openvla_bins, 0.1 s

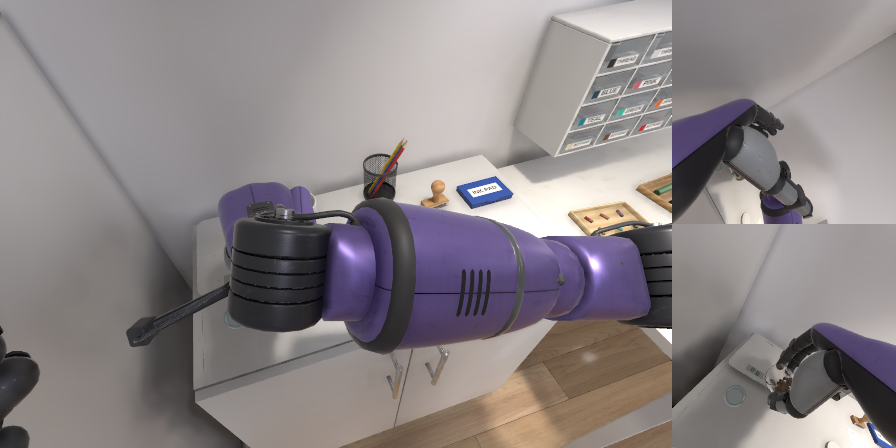R -137 72 617, -6 51 86, -30 -83 47, 59, tips 26 38 218, 41 122 219, 11 124 219, -18 75 98, -39 73 89. L -99 94 108, 49 -74 46, 86 33 -38, 168, tips 26 18 216, 37 -182 218, 7 -183 219, -22 -184 213, -49 -181 180. Camera 595, -6 -68 -73

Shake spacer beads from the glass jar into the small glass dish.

126 137 129 134 135 116 67 128 128 128 128 128 128 128 128 128 128 128 128 128 128 128 128 128 128 128 128 128 255 128 128 128 128 128 128 128 128 128 128 128 128 128 128 128
